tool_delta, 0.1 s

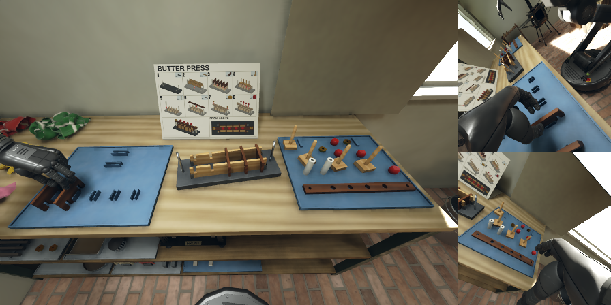R 462 237 172, 0 100 0, 10 0 100, 96, tips 15 -12 123, 21 106 124, 4 106 125, -13 107 122, -28 104 102. L -503 412 282, 0 100 0, -100 0 -2, 26, tips 14 -26 124, 24 -67 125, 6 -68 125, -10 -40 66, -21 -39 60. Base. Head 6 37. Camera 497, -1 72 70, 100 1 0

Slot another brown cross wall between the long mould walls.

R500500500 L502499517500500500499t501499500i500501500m500501500r500500500l500500500 B500500500
